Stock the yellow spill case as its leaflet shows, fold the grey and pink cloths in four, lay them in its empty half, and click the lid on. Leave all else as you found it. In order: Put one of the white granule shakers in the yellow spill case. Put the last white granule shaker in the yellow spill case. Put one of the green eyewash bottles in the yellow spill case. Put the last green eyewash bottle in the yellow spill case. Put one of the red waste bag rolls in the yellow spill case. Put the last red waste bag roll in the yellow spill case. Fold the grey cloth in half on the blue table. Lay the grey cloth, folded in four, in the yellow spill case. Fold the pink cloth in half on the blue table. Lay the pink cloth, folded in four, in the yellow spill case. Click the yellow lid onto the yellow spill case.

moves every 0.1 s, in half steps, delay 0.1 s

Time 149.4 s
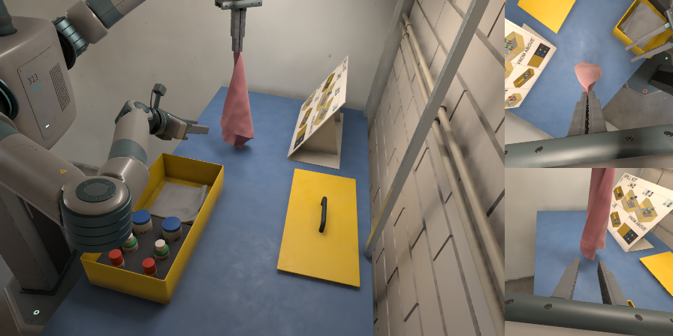C540 R473649476553551567578500438036e447608347 L498598508500600500417500444002e441549570

R503520543493534507500 L498498502500434500500
R503524543493536507500 L496498501500424500500
R503522541493536505500 L496496500500422500500e491484491
R503520537495534505500 L496496498498422500500
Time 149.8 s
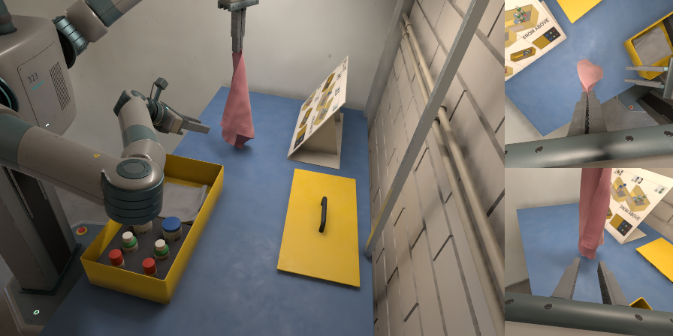C540 R474653484564556553564501423036e456611367 L498599509500600500448500415002e440547570

R502516532496530503500 L498498498498420500500
R501510520498520502500 L498498498500420500500e491482491
R499504510498510500500 L498498498500420500500
L496496498500420500500
